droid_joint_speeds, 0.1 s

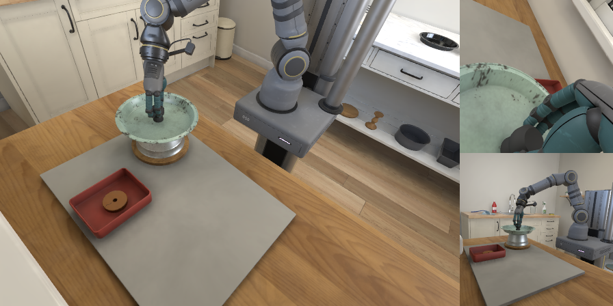R joints 45 15 14 104 39 52 -89, 466 -140 145, 0 0 -100, 83 56 0, 25, tips 12 16 105, 18 54 105, 4 56 105. Torso joints 507. Base. Camera 786 279 555, -59 -35 -73, -61 78 12

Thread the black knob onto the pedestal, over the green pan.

[-0.11, -0.22, -0.05, 0.28, 0.02, -0.48, 0.58, 0.87, 0.000, 0.000, 0.000, 0.000, 0.000, 0.000, 0.000, 0.000, 0.000, 0.000, 0.000, 0.000, 0.00]
